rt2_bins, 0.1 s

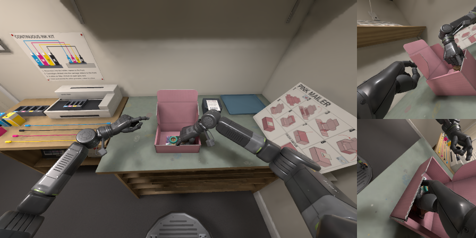R 470 -56 18, 12 -8 -99, 0 100 -8, 0, tips 32 78 94, 29 110 121, 5 40 64, -9 38 59, -22 37 54. L 516 192 113, 43 -61 -66, -38 54 -75, 0, tips 33 -78 94, 29 -110 121, 5 -40 64, -10 -38 59, -21 -37 55. Base. Head -1 42. Camera 98 -1 577, 72 -1 -70, -1 -100 0

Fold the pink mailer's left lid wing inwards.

0 128 128 128 128 128 128 255 128 128 128 128 128 128 128 128 128 128 128 128 128 128 128 123 131 137 134 133 138 255 128 128 128 128 128 128 128 128 128 128 128 128 128 128 128 128 128 128 128 128
